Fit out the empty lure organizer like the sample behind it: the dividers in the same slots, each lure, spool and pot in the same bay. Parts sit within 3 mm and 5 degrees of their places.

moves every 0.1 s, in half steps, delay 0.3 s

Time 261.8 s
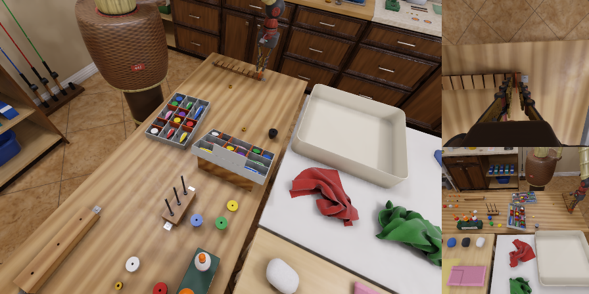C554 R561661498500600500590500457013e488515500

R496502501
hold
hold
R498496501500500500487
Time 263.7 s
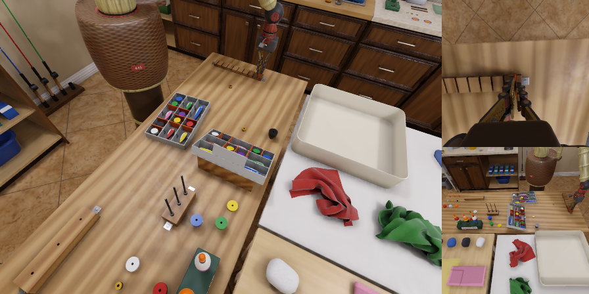C554 R561666498500600500590500457002e489519500

R451448472500514500500
R425462457500522500500
R403476445500530500500
R395486441500536500500
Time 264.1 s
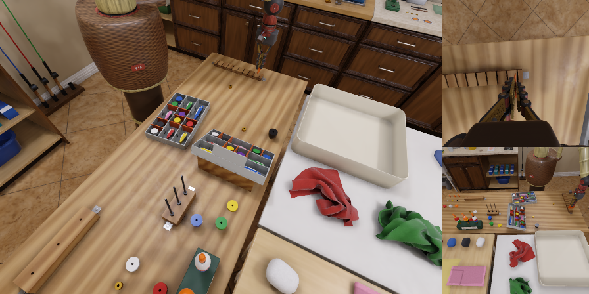C554 R558656497500600500589500454002e486511499

R392494441500542503500
R395496441500546503500
R396498443500548503500
R396496443498550501500
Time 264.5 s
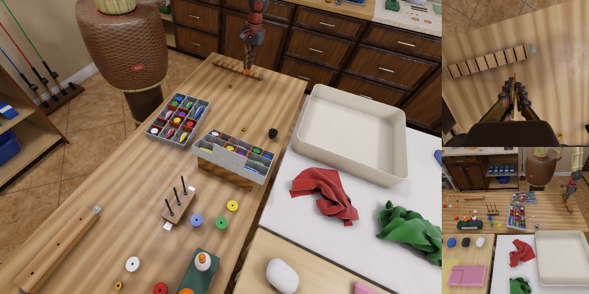C554 R539652485501600500576499435002e477499493

R396498443498550501500
R399496443498552501500
R398496445500552503500
R399496443500550503500
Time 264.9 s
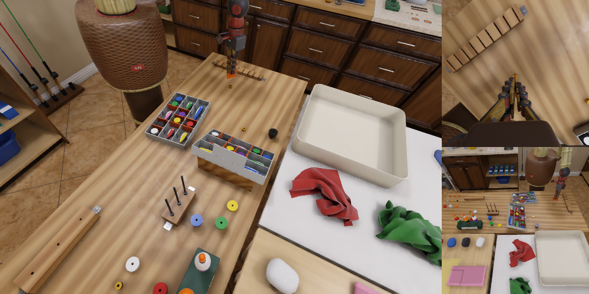C554 R520652475501600500554500416002e468492485

R396498443498550501500
R395498441498550501500
R395496441498546501500
R394496440498544501500
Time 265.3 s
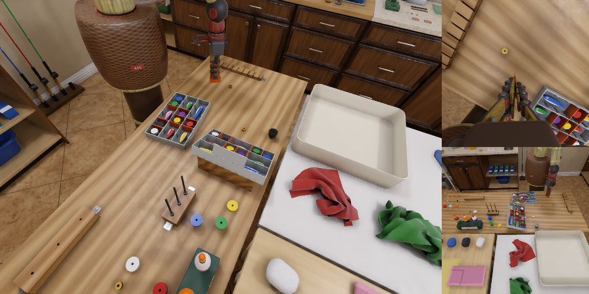C554 R498652461500600501516500401002e459488477

R392498441498540501500
R394502440498534501500
R406506446498526501500
R421512455498518501500
